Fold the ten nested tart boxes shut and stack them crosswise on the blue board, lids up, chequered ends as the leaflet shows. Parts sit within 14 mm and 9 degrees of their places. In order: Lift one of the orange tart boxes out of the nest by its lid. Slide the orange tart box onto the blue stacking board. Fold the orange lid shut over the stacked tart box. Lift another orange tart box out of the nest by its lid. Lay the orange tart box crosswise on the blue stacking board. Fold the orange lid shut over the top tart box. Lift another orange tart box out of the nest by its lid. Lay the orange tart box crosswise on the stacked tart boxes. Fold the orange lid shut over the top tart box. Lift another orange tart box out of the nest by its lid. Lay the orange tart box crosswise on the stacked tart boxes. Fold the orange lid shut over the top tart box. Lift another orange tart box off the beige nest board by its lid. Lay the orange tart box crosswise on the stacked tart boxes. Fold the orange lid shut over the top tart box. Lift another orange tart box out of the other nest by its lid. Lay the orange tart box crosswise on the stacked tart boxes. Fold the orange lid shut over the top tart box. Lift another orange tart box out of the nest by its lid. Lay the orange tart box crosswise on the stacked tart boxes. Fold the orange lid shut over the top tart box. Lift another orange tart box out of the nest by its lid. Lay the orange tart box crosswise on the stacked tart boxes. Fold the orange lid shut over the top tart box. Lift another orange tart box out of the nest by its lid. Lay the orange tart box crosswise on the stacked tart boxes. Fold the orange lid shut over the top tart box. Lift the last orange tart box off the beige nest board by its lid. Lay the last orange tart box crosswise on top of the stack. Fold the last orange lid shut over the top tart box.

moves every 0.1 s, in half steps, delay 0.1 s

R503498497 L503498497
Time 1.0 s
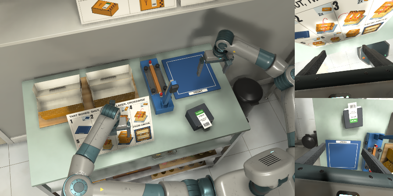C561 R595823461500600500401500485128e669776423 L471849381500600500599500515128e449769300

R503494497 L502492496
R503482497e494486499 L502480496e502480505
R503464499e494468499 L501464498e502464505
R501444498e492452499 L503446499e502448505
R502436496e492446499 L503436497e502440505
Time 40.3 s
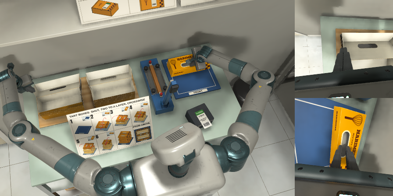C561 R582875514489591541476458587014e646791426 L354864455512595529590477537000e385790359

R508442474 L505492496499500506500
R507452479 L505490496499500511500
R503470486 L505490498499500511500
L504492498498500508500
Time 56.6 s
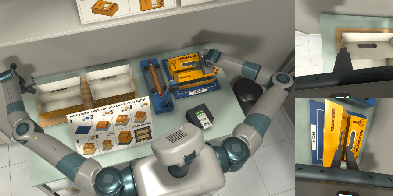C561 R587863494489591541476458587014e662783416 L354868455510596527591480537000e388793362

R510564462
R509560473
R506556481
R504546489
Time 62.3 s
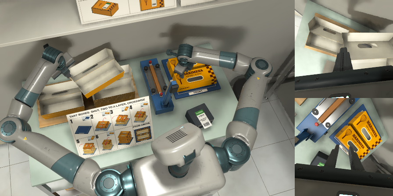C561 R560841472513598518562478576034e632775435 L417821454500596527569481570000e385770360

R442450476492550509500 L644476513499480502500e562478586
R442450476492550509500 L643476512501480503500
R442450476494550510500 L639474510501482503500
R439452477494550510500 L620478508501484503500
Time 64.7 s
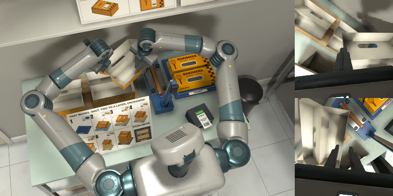C561 R501812458490599509575514436034e592757441 L454815458492596525555483582000e401764381

hold
hold
hold
hold
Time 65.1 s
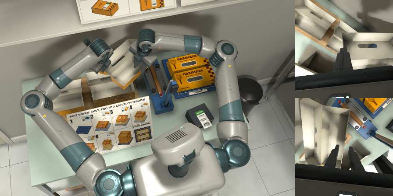C561 R501812458489599510575515435034e592757441 L455815458492596525555483582000e401764381

hold
R504500498
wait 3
R499512497501502498500 L503498499501500503500
R498528496503502499500
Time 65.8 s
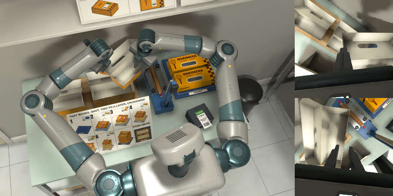C561 R501812458489599510575515435034e592758441 L455815458492596525555483582000e401764381

R498542496505502498500
R497548498 L501500498500498500500
R498546499
R497540501
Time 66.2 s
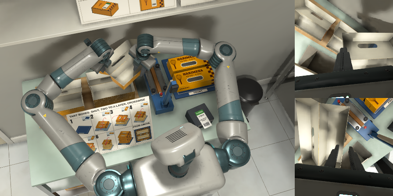C561 R500820458490599512574516435034e591761442 L455815458491596525555483582000e402764381

R498526499
hold
hold
hold
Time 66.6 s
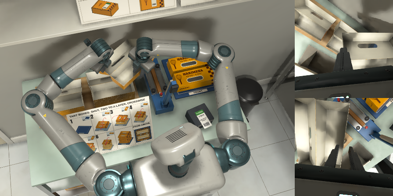C561 R500823458490599512574516435034e591763442 L455815458491596525555484582000e402764381

R504498498502500501466
hold
R503498499
L498496499
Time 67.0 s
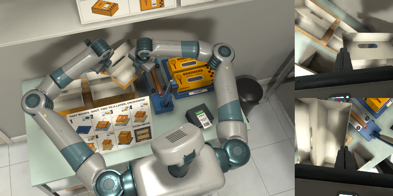C561 R500823458490599513574516435001e591763442 L455815458492596525555483582000e402764381

L498498499501500503522
hold
L501498498
L504496498500500500500
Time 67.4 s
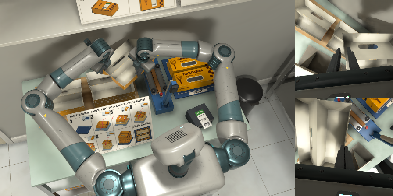C561 R500823458490599513574516435001e591763442 L455815458491596525555484582022e402764381

L503494495
L496482482500500496500
L488472468502500492500
L474486453508504486500
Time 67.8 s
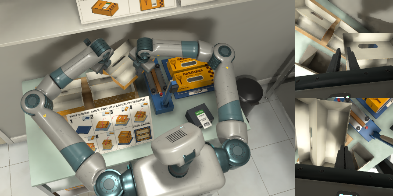C561 R500823458490599513574516435001e591763442 L454813457493596525555483582022e400764380

L463510447515506481500
L468538459521510475500
L484552479527512469500
L499560497530514464500
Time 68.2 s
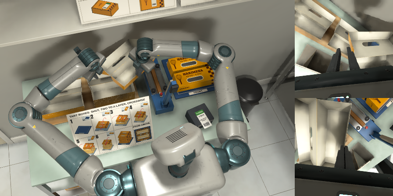C561 R500823458490599513574516435001e591763442 L449817450506593535555468577022e388771366

L509560505532516463500e446580409
L510558506532516463500e451574408
R504498498 L510554506533516461500
L510554503533514461500
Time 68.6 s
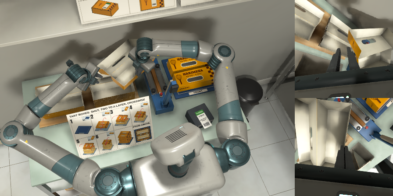C561 R500823458490599513574516435001e591763442 L450827451528582549553444564022e380783351

L509554505535514462500
L517554510535514462500
L529552519534514464500
L556540543526510471500
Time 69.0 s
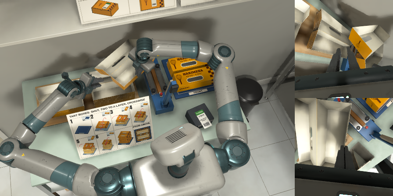C561 R500823458490599513574516435001e591763442 L452836453548564560543423548022e377795339

L574520565517506482500
L552478578509504492500
L513438579
L482396561e512458548
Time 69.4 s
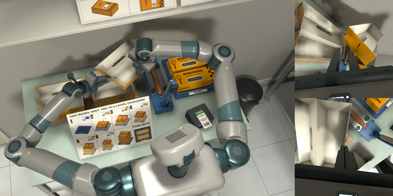C561 R500823459490599513574516434001e591763442 L460836465554556563538417540022e381800348

L476372535e504444534
L498362503e497436521
L525364475
L559386448
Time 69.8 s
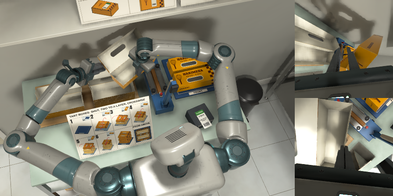C561 R500823458489599513572517433001e592763442 L458816467555555563538416540022e381791351

L578414432
L579448430
L564476440
L542492459
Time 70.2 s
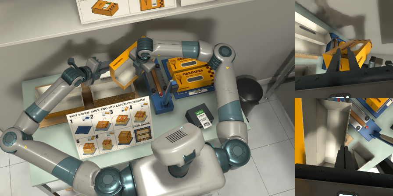C561 R500823458489599513574516434001e592764442 L469805458554555563538417540022e380786351

hold
hold
hold
R503498499500502500500
hold
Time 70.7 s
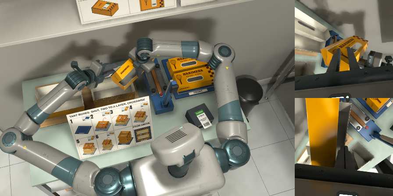C561 R500823458490599513575516435001e592763442 L471805455554555563538417540022e380786350

L497494489
L480488479499500497500
R512502507500500500500 L453478466
R531508515500494500500 L424468452e467480424
R556518527498484499500 L400478453498502503500e467480417
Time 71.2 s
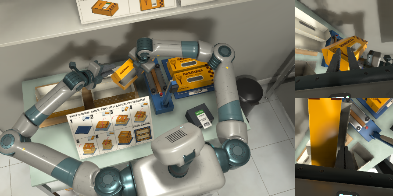C561 R500823459490599513575516436001e593764442 L467803452554555563537416540022e377785343

R583530540497474501500 L389504465494506510500e472484427
R602540551497466501500 L384536482490508517500
R613544560499462502500 L385560497486510520500
R616546563499460502500 L383574503486510524500
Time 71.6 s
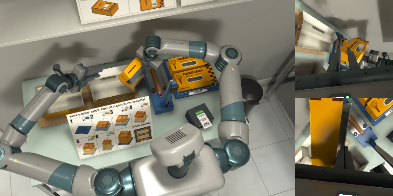C561 R513828465488599510583515447001e606769441 L448805447553560560543420541022e373783333

R617546562499460502500 L382580505486510524500
R616546559497460501500 L381580504487510527500
R616544559498460499500 L381580504487510527500
R618546560500460500500 L381580504487510527500
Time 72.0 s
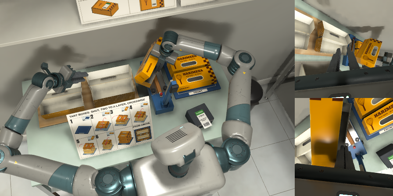C561 R531836476486599506593516467001e621775438 L429818448548571552556430544022e373784332

R620546561500460500500 L380582505487510527500e507502525
R620548561500460500500e552522481 L381580506486510529500e509504528
R618550560500460500500 L381578506488510530500e512506536
R616552559500460500500 L380578505488510530500e513508537
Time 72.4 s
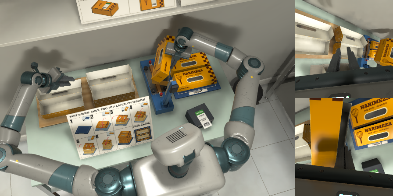C561 R550844486485599501598515488001e631779435 L409831449540581544568442545022e374785335

R614556558500460500500 L378580504489510528500
R613558557501462498500 L378580504490510529500
R610558558501462498500 L379580507490510529500
R600556550501466498500 L379578507492508530500
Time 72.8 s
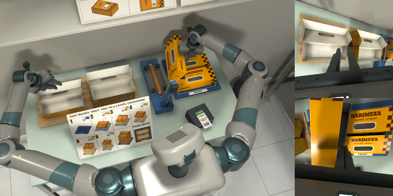C561 R568853496485599498598515510001e635783433 L390844450530588537578456543022e376787341

R583546540501472498500 L379578507490508529500
R559532526503482499500 L377576506492508530500
R533518514503490499500 L379576507492510530500
L391568505493508528500
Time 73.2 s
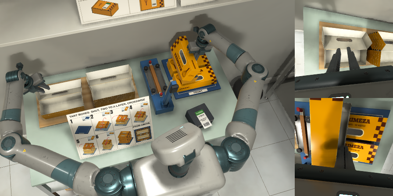C561 R580861503486599496596515525001e635786433 L370857452518593531586470541022e380790349

L410554504495508525500
R502498497501500498500 L436536503496504519500
L465520501
Le511500520
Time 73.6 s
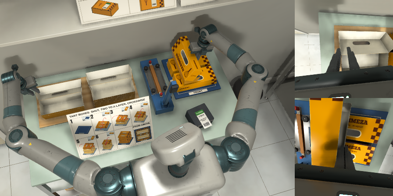C561 R581862503486599496596514526001e635786433 L356866453508596527591482538022e383793355

hold
hold
R501498498
hold
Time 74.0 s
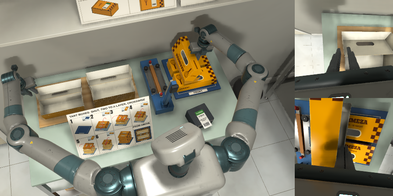C561 R581861503487599496596514526001e635786433 L355867453506596527591483538022e383792356

R501502498 L502498501
R498518499502498501500 L502512505496500500500
R494536499 L503528511493500501500
R494546499502498504500 L504536514493500501500
R497546498 L506534510
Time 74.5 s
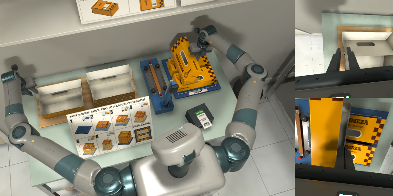C561 R580865503486599497595514527001e634788433 L354869454506597525591484538022e387793361

R501530498 L504522505
R502512497502500501513 L503510499499498502478
R507504495
R510500499
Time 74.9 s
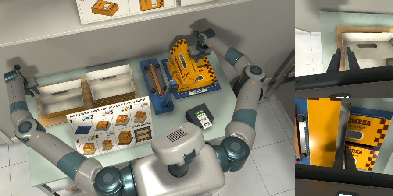C561 R580870503485599497595515527014e635790432 L354873455506597523591485539007e389795364

L502498497500500500500
R507496499499500502500
R504488498498500508500 L502496497501500498500
R505476498494500515500 L502496497502500497500
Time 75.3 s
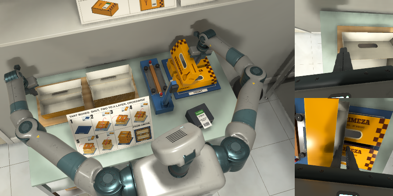C561 R581870504485599497595515527014e635790432 L354874455506597523591485539000e389795364

R510456503491500527500 L502494497
R516438509489498535500 L504490498502500497500
R521412516488500537500 L504488498
R520392521490500534500 L502486497
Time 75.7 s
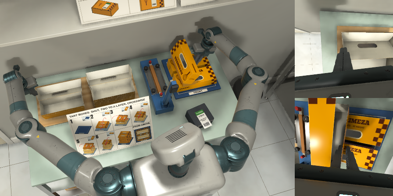C561 R583863505471595492592530526014e637790431 L354873456508597524591483539000e389795364

R508374514493500524500 L502488497499500497500
R487374502
R449398485
R412432473 L503496495
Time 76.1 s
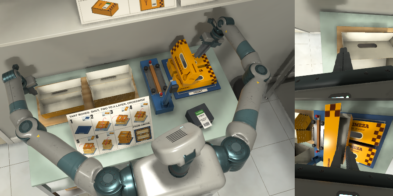C561 R583844507459591489587542525014e637783432 L354872456509597524590482539000e390794365

R386468463
R377490462
R394508468
R424520475
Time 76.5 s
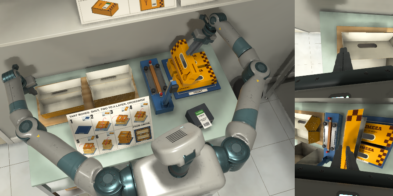C561 R566839502459591489587542525014e633782434 L354872455509597524590482539000e390794365

R472526489
R514530499
R546534508
R559538513
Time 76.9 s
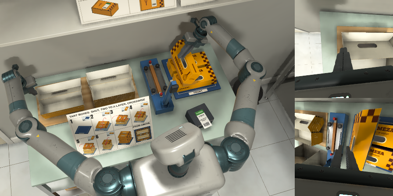C561 R561843501459591489587542525014e633785434 L354872456509597524590482539000e389794365

R559546513500500500500 L505496496501500498500
R553554512
R545560510
R537562507
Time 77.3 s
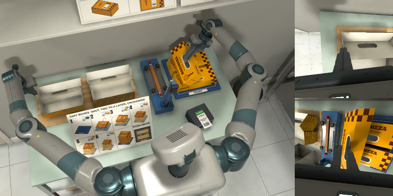C561 R570851503459590488587543525014e634788433 L354872455509597524590482539000e389794365

R528560504
R520556502
R512546500
R507536499 L502496497
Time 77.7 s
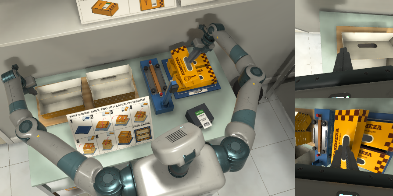C561 R574861504459590488587543525014e633793432 L354872455509597524590482539000e389794365

R503520499
R502508497
R505492498
R513478501
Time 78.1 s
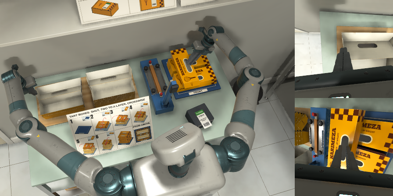C561 R575864504459591488587542525014e633794432 L354872455509597524590482539000e390794365

R521458503
R526442503
R524440502
R521450500
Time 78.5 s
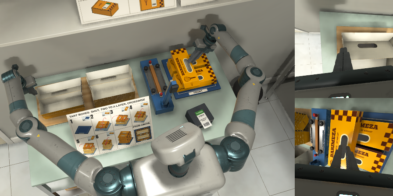C561 R578858505459591488587542525014e635790432 L354872456509597524590482539000e390794365

R513468501
R507482499
hold
hold
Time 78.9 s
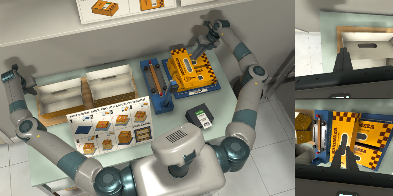C561 R580853506459591488587542525014e635788432 L354872455509597524590482539000e390794365

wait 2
R502498497
hold
L506496494
hold
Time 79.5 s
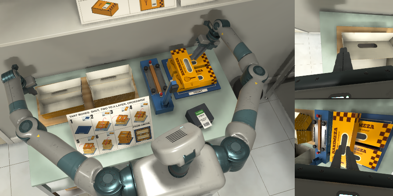C561 R580853506459591488587542525014e635788432 L354872455509597524590482539000e390794365

hold
hold
hold
L502498497
L500498496
